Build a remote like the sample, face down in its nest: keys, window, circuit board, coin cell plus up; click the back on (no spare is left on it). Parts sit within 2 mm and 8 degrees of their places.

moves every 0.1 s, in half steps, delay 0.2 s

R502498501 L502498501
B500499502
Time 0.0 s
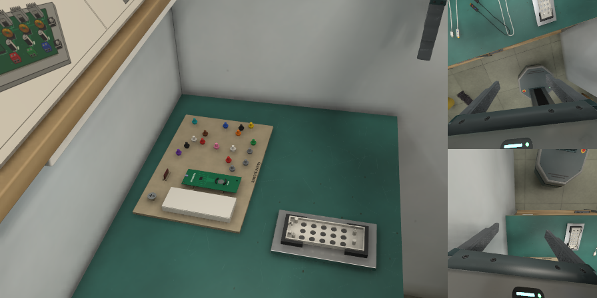C541 R601628479499600500462499408128e609595403 L600619339500600500538500593128e571561260

B500497508
R504498500 L504498500 B501494517
B502490525
B502487533
B503484541
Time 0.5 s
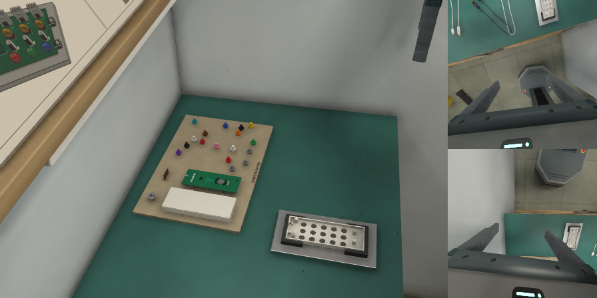C541 R596628477499600500465499406128e608595402 L600619337500600500535500594128e573562258

B503482549
B504479556
B505476562
B505474568
B505473573
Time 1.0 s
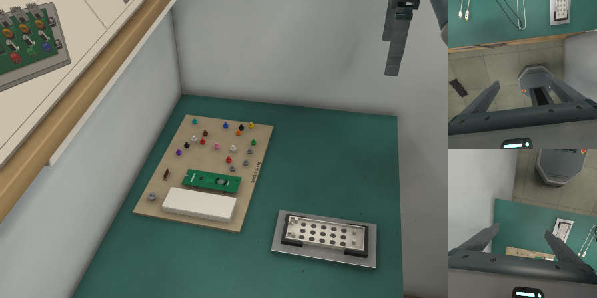C541 R573628463500600500484500401128e599595391 L604619326500600500516500599128e593561243

B506471577
B507469581
B507469584
R501500503 B507468585
B507468586
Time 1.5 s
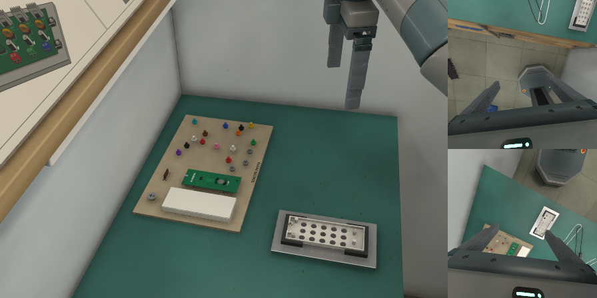C541 R544628435500600499512499401128e590595373 L612619312500600500488500599128e626562229

B507467586
B507468586
B507468584
B507470581
B506471578
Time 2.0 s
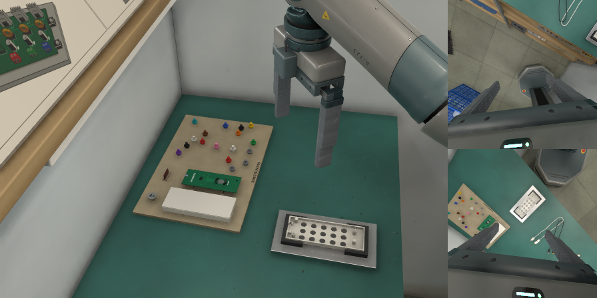C541 R523628397500600499542499409128e586595351 L626619300500600500458500591128e664562226

B505473574
B505474569
B505476562
B504478556
B503481550
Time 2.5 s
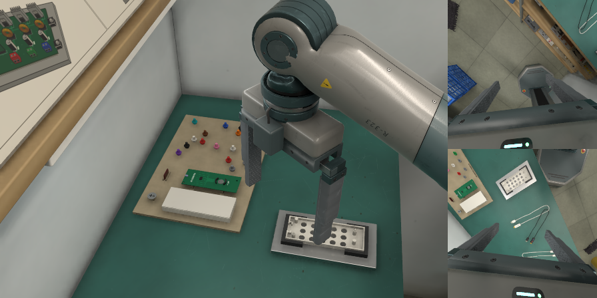C541 R516628360500600500564500423128e588595332 L640619294500600500436500577128e696561232

B503484543
B503487535
B502490526
B501494518
B500497509
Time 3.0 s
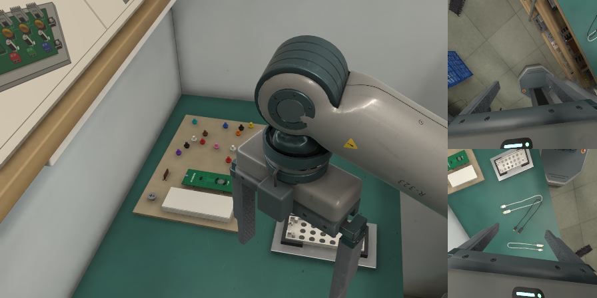C541 R515628341500600500574500433128e590595324 L648619292500600500426500567128e711561238

L501498503
hold
hold
hold
R497500505
R489506522499498502500e489496504
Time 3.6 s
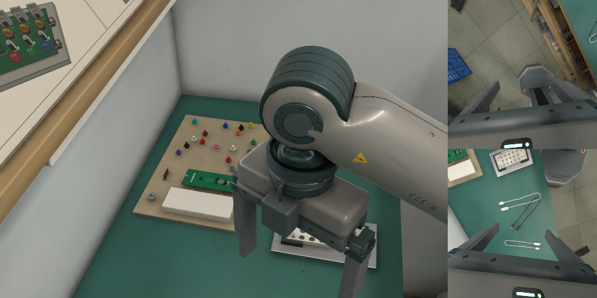C541 R516628337500600499576499435128e592595322 L649619292500600500424500565128e715561240

R474516548498494504500e479490507
R460530581496492503500e467484513
R450546611496488504500e455480518
R451560636498486504500e443476525
R462574650501482503500e443472525
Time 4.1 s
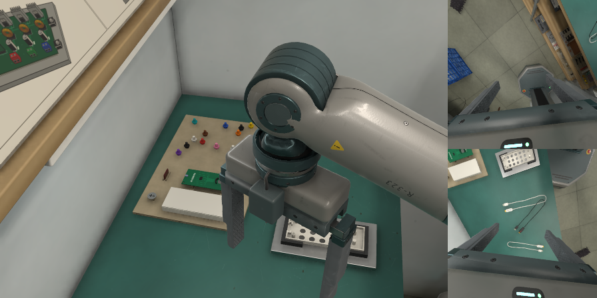C541 R511632346499600498578500437128e589594323 L649619292500600500424500565128e715562240

R478582654504480502500e446472527
R495582645504480500500e448474528
R511574626506482496500e456472525
R520560599506484496500e464476523
R520544568504488496500e478488514
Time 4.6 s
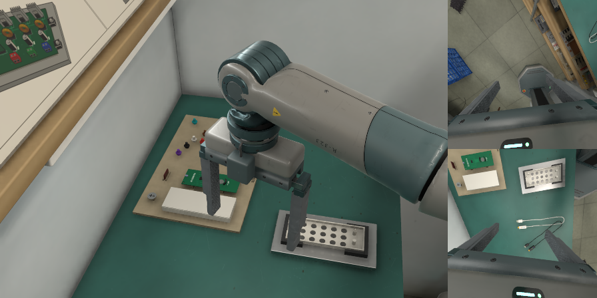C541 R505648376498600497586501448128e577587328 L649619292500600500424500565128e715562240

R513524537e487496509
hold
R504502506
R501496503502500501500
hold
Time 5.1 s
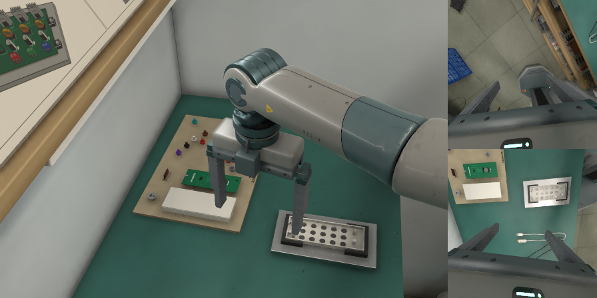C541 R508656387500600500589500454128e571584332 L649619292500600500424500565128e715562240

hold
R499500511
R495500524500498500500
R488500552500496500500
R478498581500494500500
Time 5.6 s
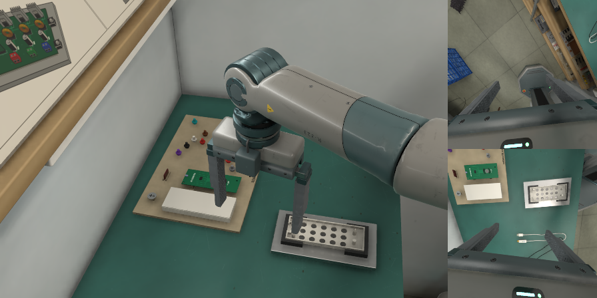C541 R508656389500600500589500454128e571584332 L649619292500600500424500565128e715562240

R472500607500492500500
R467500622500492500500
R467500626500492500500
R466500628500492500500
R466498628500492500500
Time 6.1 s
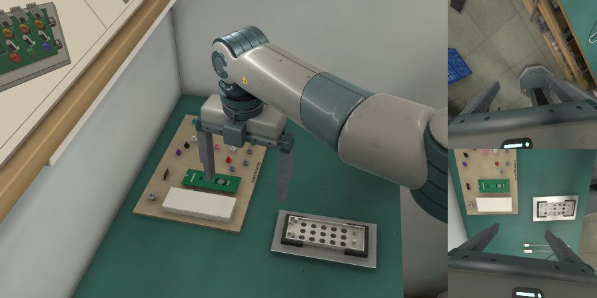C541 R502656407500600500591500459128e559584341 L649619292500600500424500565128e715562240

R466498628500492500500
R466498628500490500500
R467500626501490503500
R467500626501492503500
R467498626501492503500
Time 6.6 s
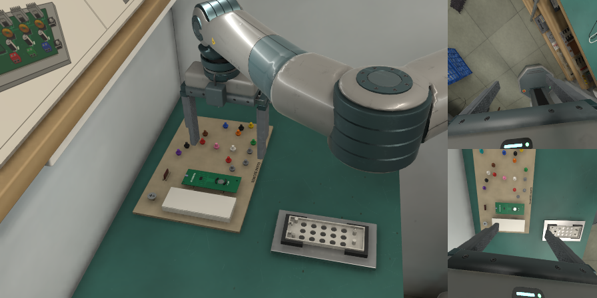C541 R494656438501600500594499466128e538584366 L649619292500600500424500565128e715562240

R467498626502492501500
R469498623502492501500
R473498609501492503500
R479498588501494503500
R484498564
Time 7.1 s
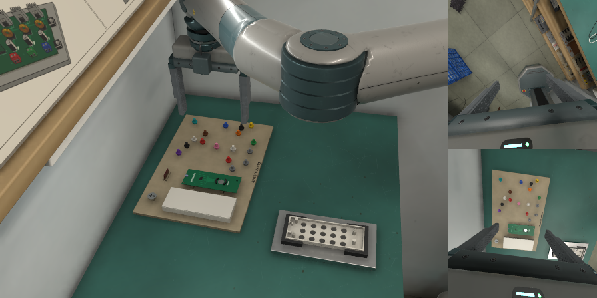C541 R486656464501600500596499472128e527585390 L649619292500600500424500565128e715562240

R490498542
R495496529500498500500
R497496519
R498496513
R500498509
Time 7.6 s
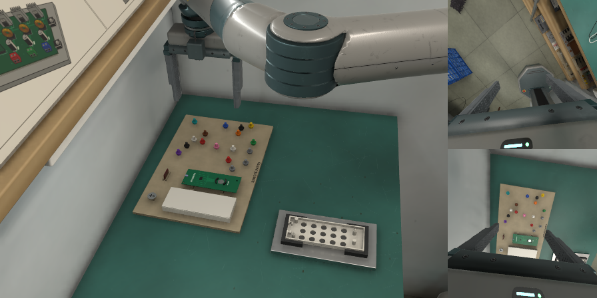C541 R484656474501600500597499474128e525585400 L649619292500600500424500565128e715562240

R502498505501500503500
hold
hold
hold
hold
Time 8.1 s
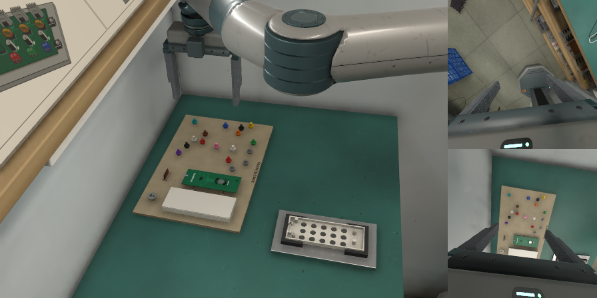C541 R483657475500600500597500474128e525585401 L649619292500600500424500565128e715562240

hold
hold
R504494500
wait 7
R495510502500494500460
R485524504500486500460
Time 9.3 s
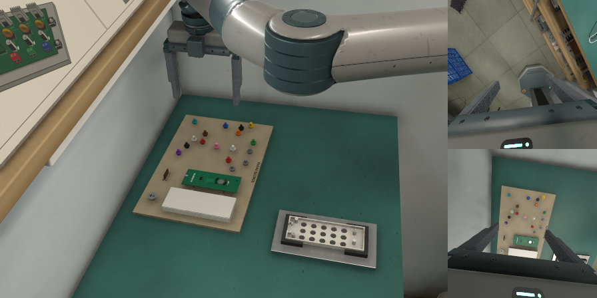C541 R484656475500600500597500474128e525585401 L649619292500600500424500565128e715562240

R466550506500476500460
R454570508500466500460
R446586509500460500460
R446590509500458500465
R454588507499460502500
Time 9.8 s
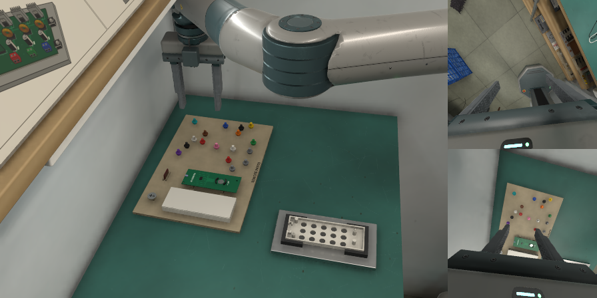C541 R477666476501600500599500489046e524591407 L649619292500600500424500565128e715562240

R466578506499464502500
R480562504499472502500
R490544502501480503500
R498528499501488503500
R502516501
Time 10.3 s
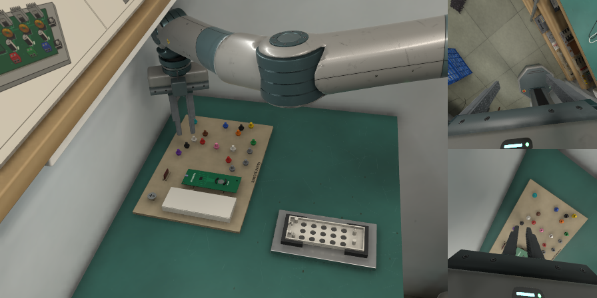C541 R469683478501600500599499516020e523601414 L649619292500600500424500565128e715562240

R503508499
R502504501
hold
hold
hold
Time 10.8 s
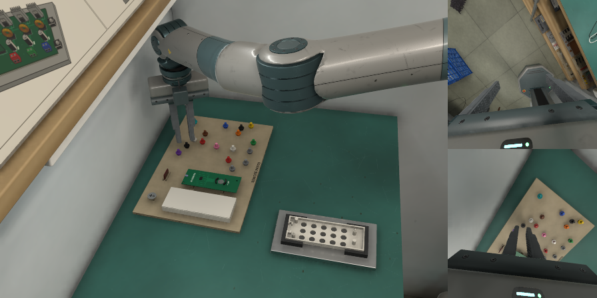C541 R469687477500600501598500519020e524603414 L649619292500600500424500565128e715562240

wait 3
R504508500498498499492
R506518501
R506524501
R504520500
R503514499
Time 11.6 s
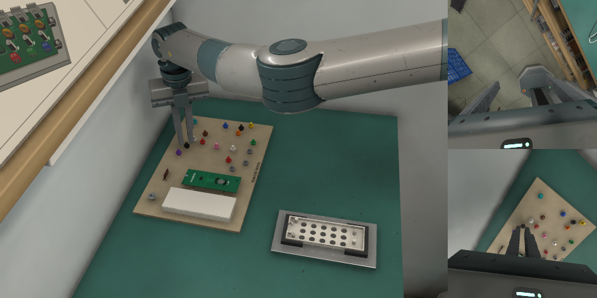C541 R469690478501600500598500520012e524604415 L649619292500600500424500565128e715562240

hold
R504502500
hold
hold
hold
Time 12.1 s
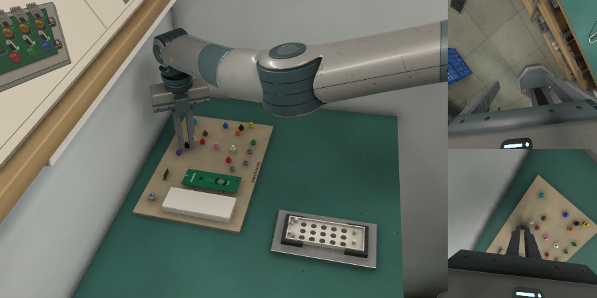C541 R469692478500600500598500520012e524606416 L649619292500600500424500565128e715562240

R503498499500500500488
hold
hold
hold
R502494501
R502480501
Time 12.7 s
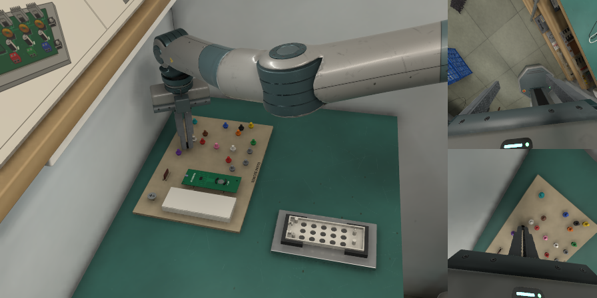C541 R469692477500600500598500520005e524606416 L649619292500600500424500565128e715562240

R505460498
R520434481499498502500
R539420461500494500500
R566434434500492500500
R585460413501490498500e522476375
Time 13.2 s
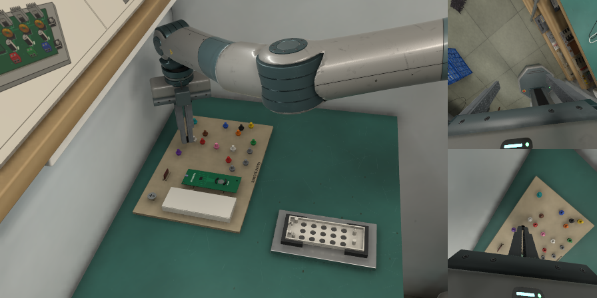C541 R471683475499600499598501521005e524600409 L649619292500600500424500565128e715562240

R598484401501490498500e535494361
R602494397499488497500e541496366
R604498397499488497500
R603500399499488497500
R604500397499490497500
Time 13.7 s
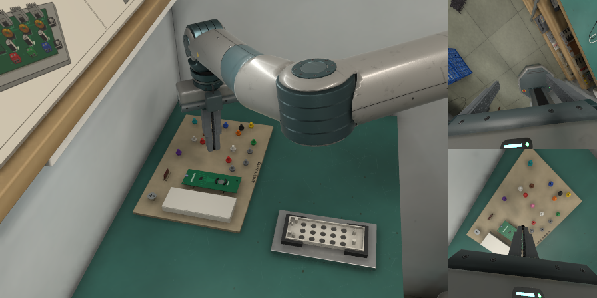C541 R488678457499600500596501528005e529596387 L649619292500600500424500565128e715562240

R604500397499490497500
R605500396499490497500
R604498397499488497500
R604500397499488497500
R601500398499488497500
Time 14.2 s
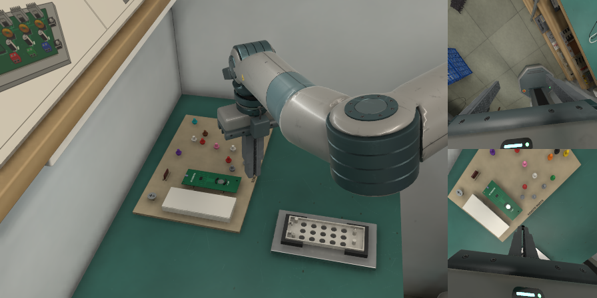C541 R512678433499600500593501536005e545593356 L649619292500600500424500565128e715562240

R596504405499490497500
R586508415499492497500
R564516438499494497500
R542522460499494497500
R520524483
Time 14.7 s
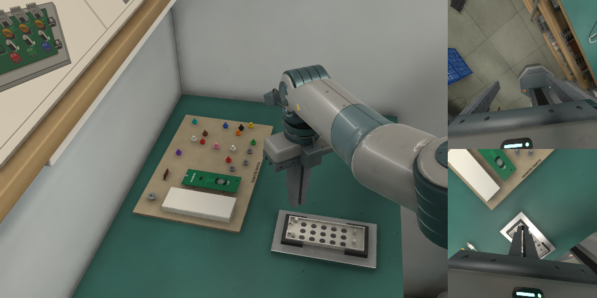C541 R531680413499600500590501543005e563593337 L649619292500600500424500565128e715562240

R509520495
R502514501
R500508500
hold
R502502501
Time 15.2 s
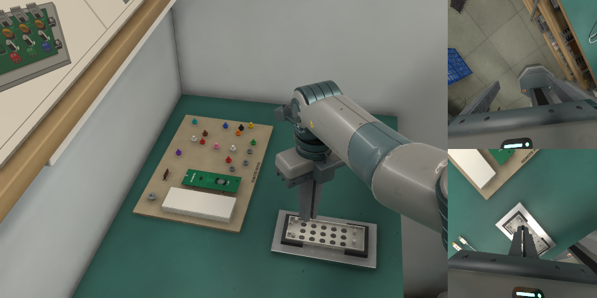C541 R533684410500600499590500544005e566596336 L649619292500600500424500565128e715562240

hold
hold
R501498503
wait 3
R500498504
hold
hold
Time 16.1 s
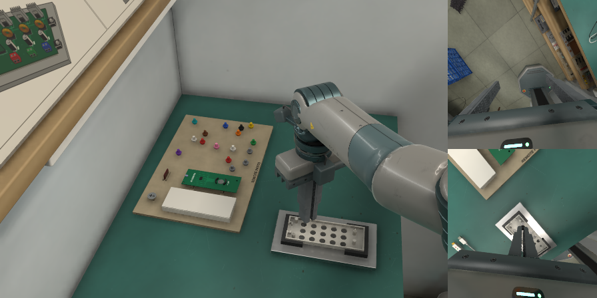C541 R533684410500600500590500544005e566596336 L649619292500600500424500565128e715562240

hold
hold
hold
R500500500
hold
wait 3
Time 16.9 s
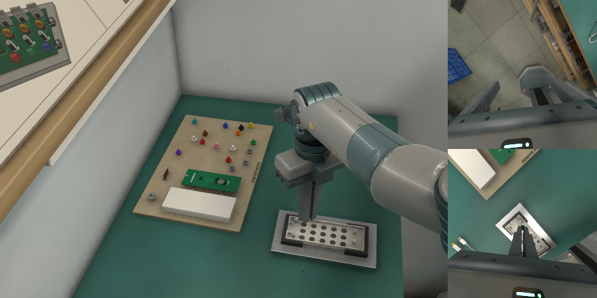C541 R533684410500600500590500544005e566596336 L649619292500600500424500565128e715562240

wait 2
R502506505
R502512505502500501500
R502518505
R501518503
R501518503
R499516502
R502514501
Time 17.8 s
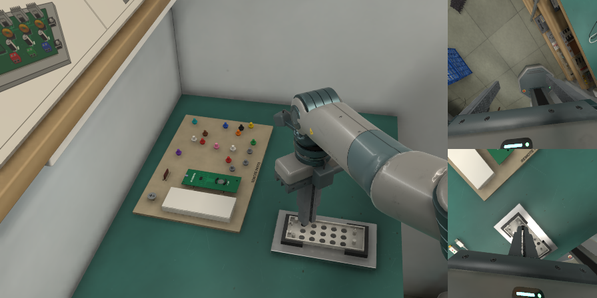C541 R533688411500600500590500544005e566599336 L649619292500600500424500565128e715562240

R502510501
R502506501
R499504502
hold
hold
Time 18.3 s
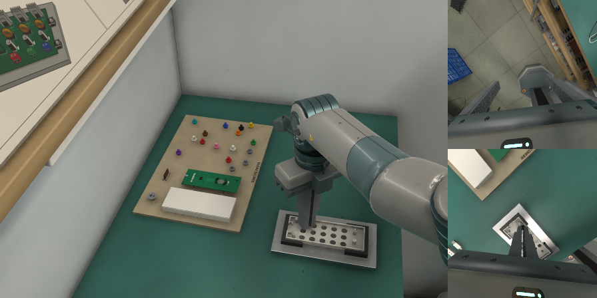C541 R533690411500600500590500544005e566601336 L649619292500600500424500565128e715562240

hold
R502498501500500500510
R502498501500500500505
hold
hold
R501496503
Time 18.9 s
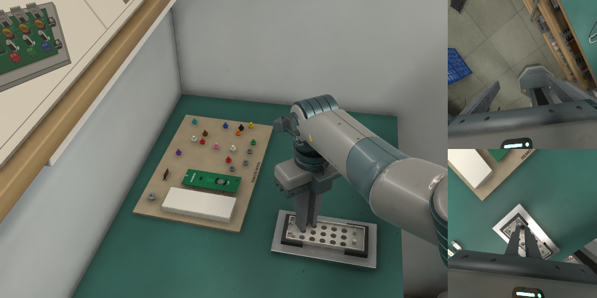C541 R533690411500600500590500544010e566601336 L649619292500600500424500565128e715562240

R501484503e498482499
R498468508
R481462535
R463464566
R446478596
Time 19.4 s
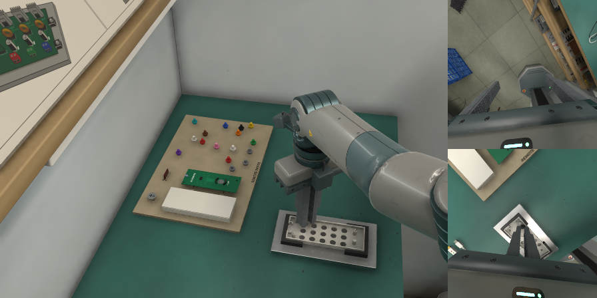C541 R532686412500600501590500544010e564598337 L649619292500600500424500565128e715562240

R438488612498500499510
R435496619
R434498621
R435498619
R435498618
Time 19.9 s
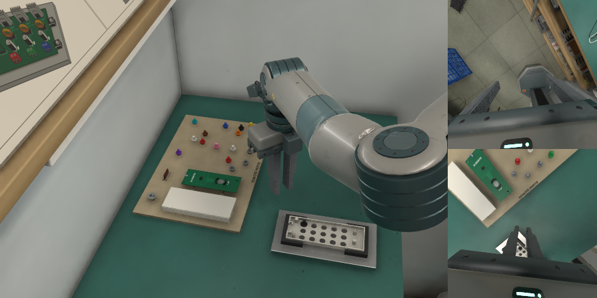C541 R521683432501600500590499544020e549598352 L649619292500600500424500565128e715562240

R440500609
R447504594
R462510568
R475512546
R488514525
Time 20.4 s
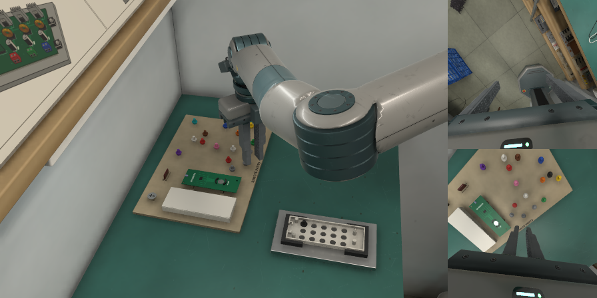C541 R507684456501600499590499544020e534601376 L649619292500600500424500565128e715562240

R496512513
R500508504
R502506501
hold
hold
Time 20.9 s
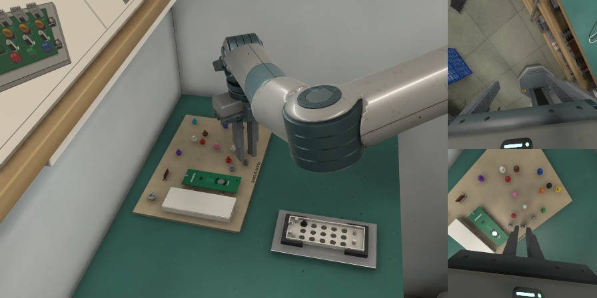C541 R505687461500600500590500544020e531604382 L649619292500600500424500565128e715562240

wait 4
R504496497
hold
hold
hold
R502498501
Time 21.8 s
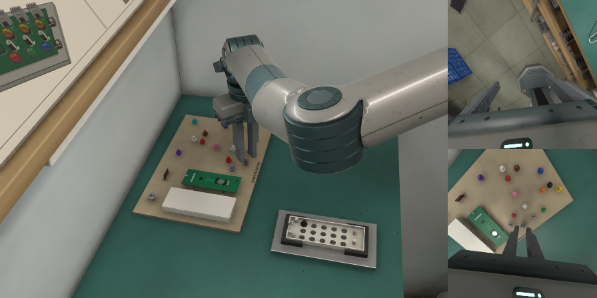C541 R505687460500600500590500544020e531604382 L649619292500600500424500565128e715562240

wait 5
R504508502500500500496
R504518502
R504522502
R503520499
R502512501
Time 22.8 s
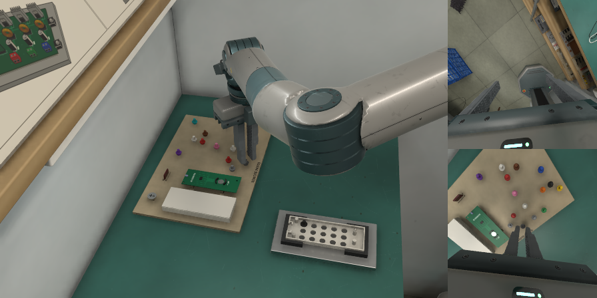C541 R505690460500600500590500544016e531606382 L649619292500600500424500565128e715562240

R503508499
hold
hold
hold
R502496501501500503484
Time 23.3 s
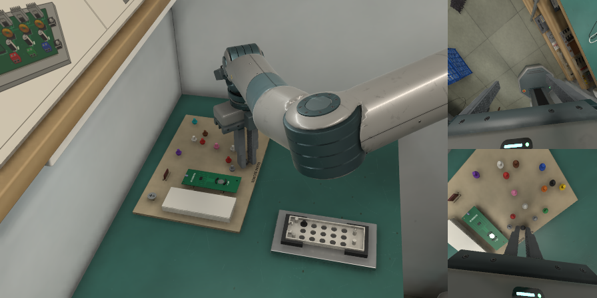C541 R505692460500600500590500544016e532607382 L649619292500600500424500565128e715562240

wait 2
R503498499500500500500
R503496499
R504484500
R505466498
R514446480
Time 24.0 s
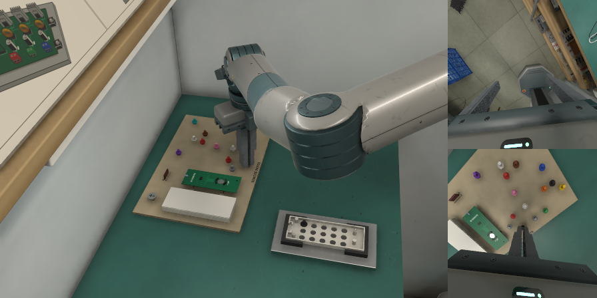C541 R505692460500600500590500544005e532607382 L649619292500600500424500565128e715562240

R524436456
R540448424
R553468401
R560488387
R562496383
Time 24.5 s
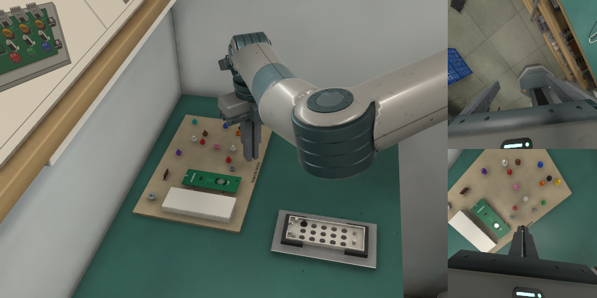C541 R509682452499600500590501544005e537599370 L649619292500600500424500565128e715562240

R562498383
R562498383
R561498385
R560500387e594480408
R554504400
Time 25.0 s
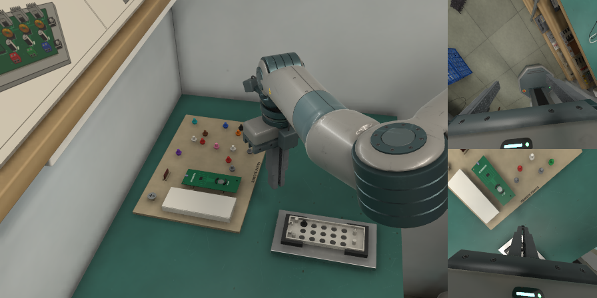C541 R522681426499600501590501544005e554597346 L649619292500600500424500565128e715562240

R546510416
R531516446
R518522469
R508522488
R502518496
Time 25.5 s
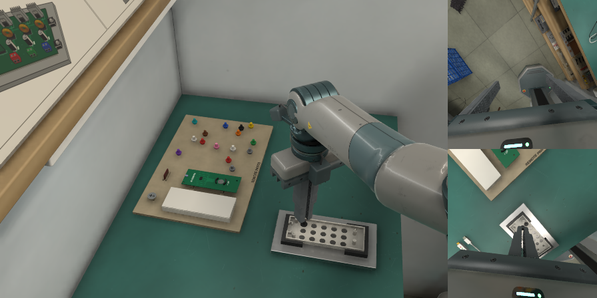C541 R532683407499600501590500544005e569596334 L649619292500600500424500565128e715562240

R500512500
hold
R501504503
hold
R501500503
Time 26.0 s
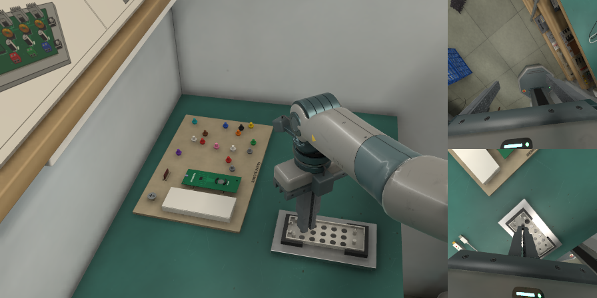C541 R532686406500600500590500544005e569598333 L649619292500600500424500565128e715562240

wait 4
R501500503
R500500504
hold
hold
hold
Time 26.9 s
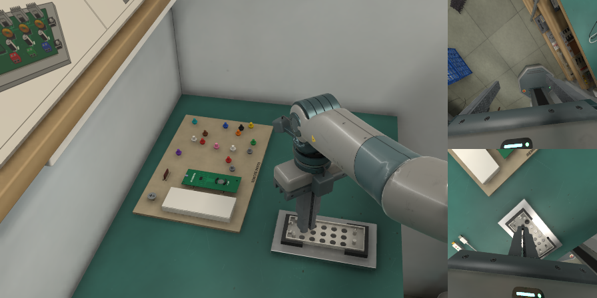C541 R532687406500600500590500544005e569598333 L649619292500600500424500565128e715562240

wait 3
R502504501
R502508501
R502512501
R499512502
R499512502
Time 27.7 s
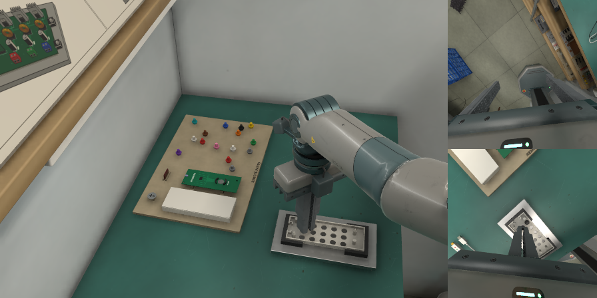C541 R532688407500600500590500544005e569599334 L649619292500600500424500565128e715562240

R501510503
R502508501
R502506501
hold
R501502503
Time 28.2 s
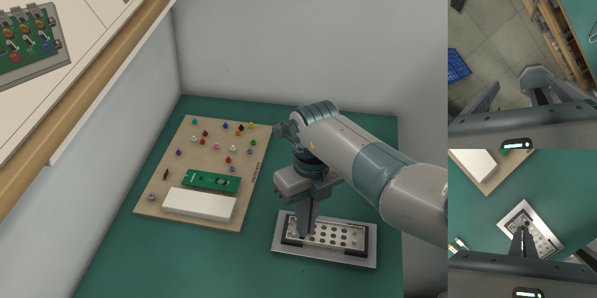C541 R532690407500600500590500544005e569601334 L649619292500600500424500565128e715562240

hold
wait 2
R502498501500502500510
R502498501500502500505
hold
hold
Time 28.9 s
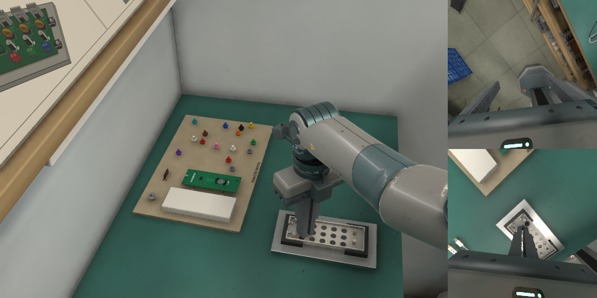C541 R532691407500600500590500544015e569601334 L649619292500600500424500565128e715562240

R499496502
R499484502
R496470507
R487460531500496500500
R473460560498494499500
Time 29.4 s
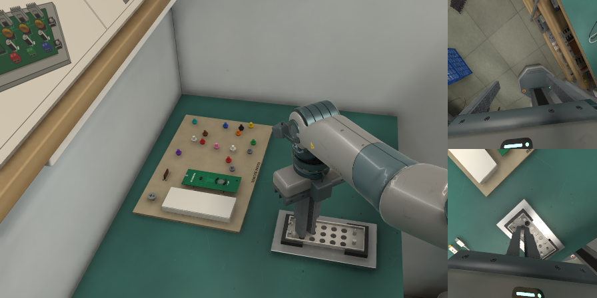C541 R532689407500600500590500544010e569600334 L649619292500600500424500565128e715562240

R456472590498492499500
R447486608498492499500
R443494617500490500500e408512591
R442498618500490500510e412512597
R443498617502490501500
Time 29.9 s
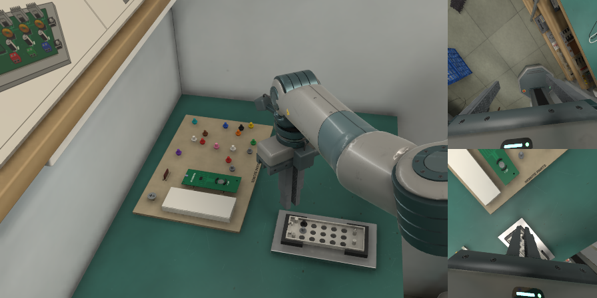C541 R523683424500600500587500548010e553599348 L649619292500600500424500565128e715562240

R443500617502492501500
R443498617501492503500
R443496617499492502500
R443496617499490502500
R443498615500490500500
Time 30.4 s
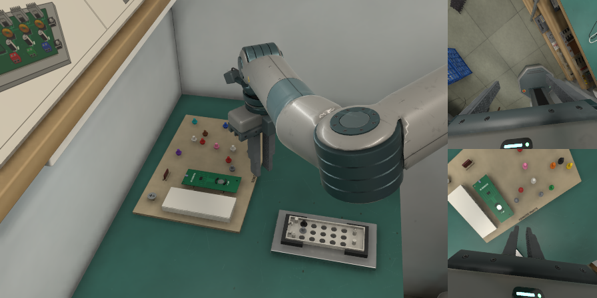C541 R510684450500600500584500554020e536602371 L649619292500600500424500565128e715561240

R450502602502492501500
R458504584501494503500
R471508559501496503500
R481510539501496503500
R491510522
